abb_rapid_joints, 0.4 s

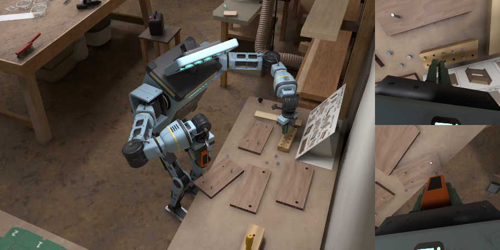R joints 122 61 -79 125 101 -101 -100, 404 -271 1016, 0 0 -100, -26 -96 0, 42. L joints 118 40 -100 86 91 -80 31, 573 245 881, 1 0 -100, 25 97 0, 6. Torso joints 405. Base. Camera 1158 -1180 2312, -50 54 -68, 77 64 -5
T_ROB_R: MoveAbsJ [122.0,61.1,-79.2,124.6,101.0,-101.3,-99.8], vmax, fine, tool0;
T_ROB_R: g_MoveTo 41.8;
T_ROB_L: MoveAbsJ [117.8,40.0,-99.8,86.1,91.1,-80.4,31.2], vmax, fine, tool0;
T_ROB_L: g_MoveTo 6.2;
Set_torso [405.4];
Set_base [0.0,0.0,0.0];

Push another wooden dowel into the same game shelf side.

T_ROB_R: MoveAbsJ [122.3,61.0,-79.0,124.6,101.2,-101.6,-99.7], vmax, fine, tool0;
T_ROB_R: g_MoveTo 31.8;
T_ROB_L: MoveAbsJ [119.3,55.5,-102.9,114.5,86.7,-79.2,44.4], vmax, fine, tool0;
T_ROB_L: g_MoveTo 0.0;
Set_torso [404.5];
Set_base [0.1,0.0,0.0];
